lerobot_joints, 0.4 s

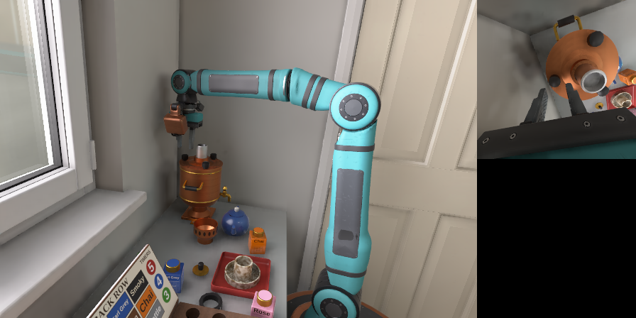R joints -9 1 92 0 87 -103, 662 96 279, 0 0 -100, -93 -37 0, 35. Camera -66 806 558, 54 -79 -30, -81 -58 8
{"j1.pos": -9.1, "j2.pos": 1.0, "j3.pos": 92.4, "j4.pos": 0.1, "j5.pos": 86.5, "j6.pos": -102.9, "grip.pos": 31}

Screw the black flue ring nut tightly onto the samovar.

{"j1.pos": -15.1, "j2.pos": -4.2, "j3.pos": 94.8, "j4.pos": 0.1, "j5.pos": 89.2, "j6.pos": -71.5, "grip.pos": 31}
